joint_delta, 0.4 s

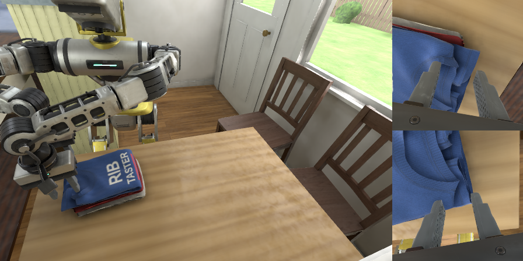R joints 99 44 -100 124 -88 78 -111, 352 -121 885, 2 8 -100, 19 -98 -7, 34. L joints 100 -11 -107 56 110 -85 -102, 467 -86 891, -6 7 -100, 25 -97 -8, 43. Torso joints 342. Base. Camera 833 164 1395, -75 19 -64, 17 98 9

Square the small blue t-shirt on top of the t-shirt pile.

R468511501503485453507500 L490493484483493471495503 B500500500
